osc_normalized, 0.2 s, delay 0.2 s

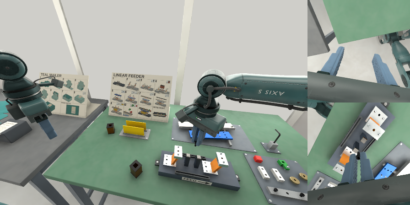R 422 -73 189, -1 -1 -100, 64 77 -1, 8. L 327 413 235, 1 0 -100, -43 -90 0, 58. Base. Head 11 31. Camera 117 18 511, 84 17 -52, 20 -98 0

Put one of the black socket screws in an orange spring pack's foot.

[0.014, 0.195, -0.107, 0.005, -0.003, 0.352, 1.00, 0.000, 0.000, 0.000, 0.000, 0.000, 0.000, -0.05, 0.000, 0.000, 0.000, 0.000, 0.000]
